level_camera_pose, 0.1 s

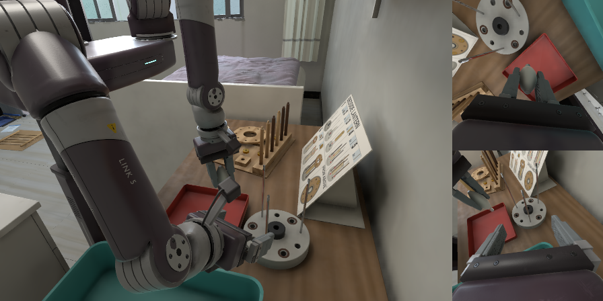R 15 372 332, 47 57 68, 82 1 -57, 94. L -26 397 521, 11 99 -2, -93 10 -34, 34. Base. Camera 598, -2 52 86, 100 4 0
R504593333547557568582501443094 L494599380511599498407510466034 B500500500

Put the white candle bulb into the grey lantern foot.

L494599380510599490406506466029
